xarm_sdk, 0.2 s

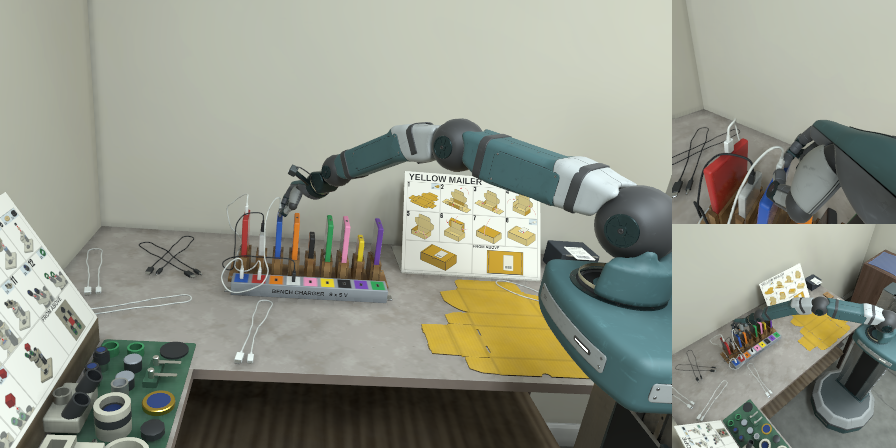R 596 -639 180, 53 0 -85, 8 -100 5, 1, tips 20 35 106, 19 58 109, 7 45 63. Base. Camera 563 747 707, -8 -93 -37, -99 4 10
arm.set_servo_cartesian([596.2, -638.8, 179.5, 176.6, -31.5, 6.2])
arm.set_gripper_position(13)
arm.move_thumb(20.4, 34.8, 106.3)
arm.move_index(18.6, 57.7, 108.7)
arm.move_middle(6.5, 44.8, 63.2)
base.move(0.0, 0.0, 0.0)

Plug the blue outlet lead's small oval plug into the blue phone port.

arm.set_servo_cartesian([597.9, -636.1, 165.3, 177.3, -31.1, 6.1])
arm.set_gripper_position(0)
arm.move_thumb(21.4, 61.2, 86.0)
arm.move_index(24.4, 31.3, 87.7)
arm.move_middle(6.5, 44.9, 64.0)
base.move(0.1, 0.0, 0.0)
